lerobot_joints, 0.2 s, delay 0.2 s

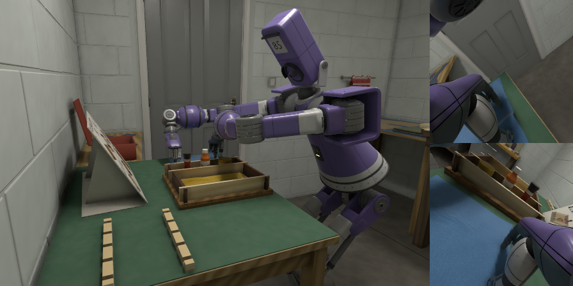R joints 106 42 -69 50 111 -89 -90, 591 -279 14, 1 0 -100, -9 100 0, 37, tips 15 12 124, 15 83 125, 6 44 74, -10 40 66. L joints 114 -13 -94 79 76 -49 10, 386 -301 15, 1 0 -100, -9 100 0, 30, tips 15 -17 124, 15 -81 125, 6 -44 72, -10 -41 64. Torso joints 337. Base. Camera 697 925 395, -23 -94 -23, -97 23 1
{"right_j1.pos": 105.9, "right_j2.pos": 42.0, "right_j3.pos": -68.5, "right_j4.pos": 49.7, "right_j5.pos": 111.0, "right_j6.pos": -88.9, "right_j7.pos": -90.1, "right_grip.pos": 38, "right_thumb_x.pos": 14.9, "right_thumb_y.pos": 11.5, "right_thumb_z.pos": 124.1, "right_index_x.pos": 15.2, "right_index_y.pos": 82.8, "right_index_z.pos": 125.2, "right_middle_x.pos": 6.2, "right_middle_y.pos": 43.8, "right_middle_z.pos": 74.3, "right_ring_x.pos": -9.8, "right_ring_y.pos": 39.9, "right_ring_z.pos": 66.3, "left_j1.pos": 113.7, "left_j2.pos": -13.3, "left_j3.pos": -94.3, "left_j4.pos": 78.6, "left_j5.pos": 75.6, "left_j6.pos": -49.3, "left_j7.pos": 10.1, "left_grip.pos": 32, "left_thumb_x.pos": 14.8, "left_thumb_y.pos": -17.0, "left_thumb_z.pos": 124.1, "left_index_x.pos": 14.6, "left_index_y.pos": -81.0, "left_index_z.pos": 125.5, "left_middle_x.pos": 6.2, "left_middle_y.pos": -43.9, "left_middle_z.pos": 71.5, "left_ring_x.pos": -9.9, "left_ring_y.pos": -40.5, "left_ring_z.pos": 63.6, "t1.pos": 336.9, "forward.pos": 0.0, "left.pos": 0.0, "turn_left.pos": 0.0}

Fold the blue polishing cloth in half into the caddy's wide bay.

{"right_j1.pos": 105.6, "right_j2.pos": 41.7, "right_j3.pos": -68.6, "right_j4.pos": 49.1, "right_j5.pos": 110.9, "right_j6.pos": -88.9, "right_j7.pos": -90.6, "right_grip.pos": 0, "right_thumb_x.pos": 16.8, "right_thumb_y.pos": 40.9, "right_thumb_z.pos": 118.3, "right_index_x.pos": 17.9, "right_index_y.pos": 53.0, "right_index_z.pos": 119.4, "right_middle_x.pos": 6.2, "right_middle_y.pos": 43.8, "right_middle_z.pos": 71.3, "right_ring_x.pos": -9.8, "right_ring_y.pos": 39.9, "right_ring_z.pos": 63.3, "left_j1.pos": 113.5, "left_j2.pos": -13.2, "left_j3.pos": -94.6, "left_j4.pos": 78.3, "left_j5.pos": 75.8, "left_j6.pos": -49.6, "left_j7.pos": 9.8, "left_grip.pos": 0, "left_thumb_x.pos": 17.6, "left_thumb_y.pos": -48.0, "left_thumb_z.pos": 116.5, "left_index_x.pos": 18.4, "left_index_y.pos": -46.7, "left_index_z.pos": 117.6, "left_middle_x.pos": 6.2, "left_middle_y.pos": -43.9, "left_middle_z.pos": 67.2, "left_ring_x.pos": -9.9, "left_ring_y.pos": -40.6, "left_ring_z.pos": 59.1, "t1.pos": 336.6, "forward.pos": 0.0, "left.pos": 0.0, "turn_left.pos": 0.0}
